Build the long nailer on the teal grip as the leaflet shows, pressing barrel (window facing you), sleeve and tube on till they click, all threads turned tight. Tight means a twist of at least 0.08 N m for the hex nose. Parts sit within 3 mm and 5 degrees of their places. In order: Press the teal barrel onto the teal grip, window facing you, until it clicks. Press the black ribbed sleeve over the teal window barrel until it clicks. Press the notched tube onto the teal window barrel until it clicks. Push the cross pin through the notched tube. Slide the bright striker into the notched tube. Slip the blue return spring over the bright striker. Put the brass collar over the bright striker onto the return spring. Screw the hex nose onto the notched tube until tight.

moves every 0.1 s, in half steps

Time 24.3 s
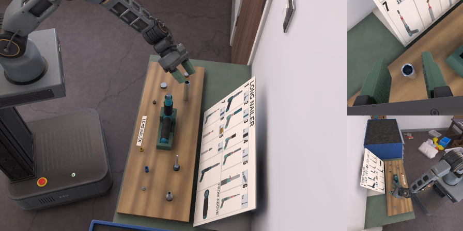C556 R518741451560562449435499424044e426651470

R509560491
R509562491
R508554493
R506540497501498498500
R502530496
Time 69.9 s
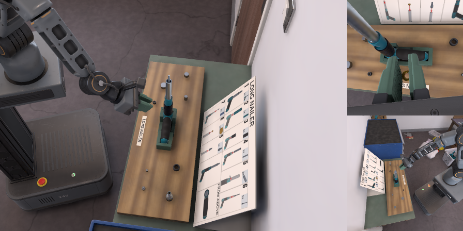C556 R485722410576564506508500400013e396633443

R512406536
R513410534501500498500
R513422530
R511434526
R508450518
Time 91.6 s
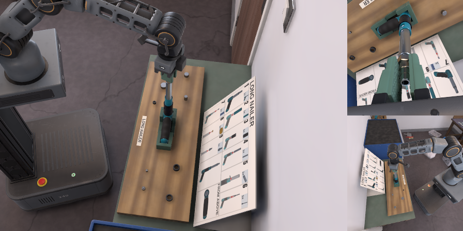C556 R500706424500600500552500585014e420647448

R498500499500610500500
R498500499499608502500
R500500500499608502500
R500500500499608502500
R500500500499608502500
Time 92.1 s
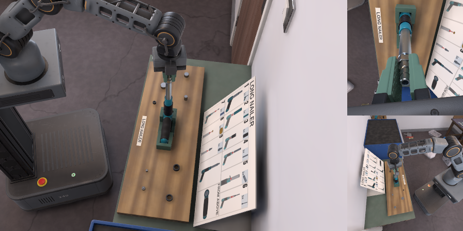C556 R500707424500600500600500501014e419646448

R498500499499610502500
R498500499499610502500
R498500499499608502500
R500500500499608502500
R500500500499608502500
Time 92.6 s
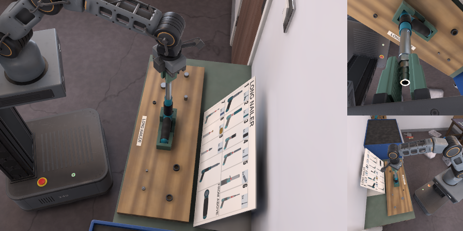C556 R500707424500600500555500416014e420646448

R498500499500604500500
R498500499500580500500
R500500500499550502512
R500500500499524502500
hold
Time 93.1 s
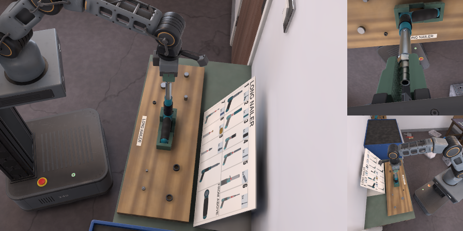C556 R500707424500600500495500400014e419646448

hold
R500500500502500501500
hold
R500500500500500500500
hold
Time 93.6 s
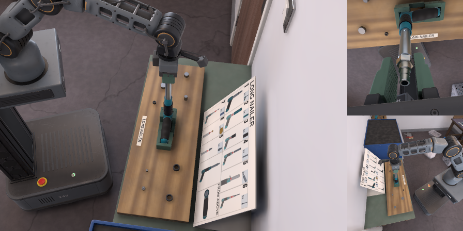C556 R500707424500600500495500400026e420646448

R500500500500498500500
R500500500500484500500
R500500500500466500500
R500498500500436500500
R500500500500408500500
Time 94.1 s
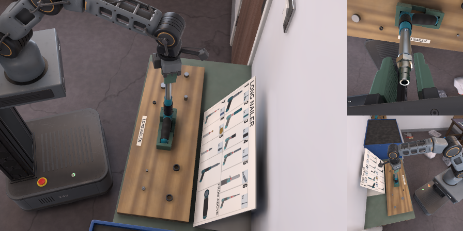C556 R500707424500600500530500405026e420646448

R500500500501396498500
R500500500501394498500
R500500500501392498500
R500500500500392500500
R500500500500394500500
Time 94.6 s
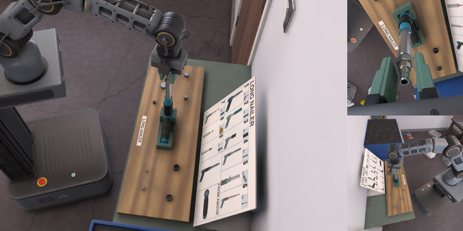C556 R500707424500600500596500472026e419646448

R500500500500392500500
R500500500502392501500
R500500500503394499500
R500500500501394498500
R500500500501392498500
